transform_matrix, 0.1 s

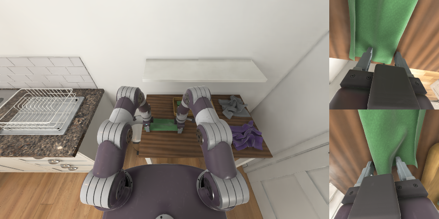R 481 -113 15, 1 0 -100, 100 1 1, 65. L 493 128 16, -1 1 -100, -100 0 1, 65. Base. Head 0 52. Camera 19 0 844, 61 0 -79, 0 -100 0
right matrix: -0.006 1.000 0.007 0.481 1.000 0.006 0.001 -0.113 0.001 0.007 -1.000 0.015; gripper: 0.065
left matrix: -0.004 -1.000 -0.007 0.493 -1.000 0.004 0.006 0.128 -0.006 0.008 -1.000 0.016; gripper: 0.065
base: 0.000 0.000 0.000
head: 0.001 0.908

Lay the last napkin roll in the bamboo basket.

right matrix: -0.015 1.000 0.006 0.481 1.000 0.015 0.001 -0.113 0.001 0.006 -1.000 0.014; gripper: 0.058
left matrix: -0.004 -1.000 0.000 0.493 -1.000 0.004 0.006 0.128 -0.006 0.000 -1.000 0.015; gripper: 0.058
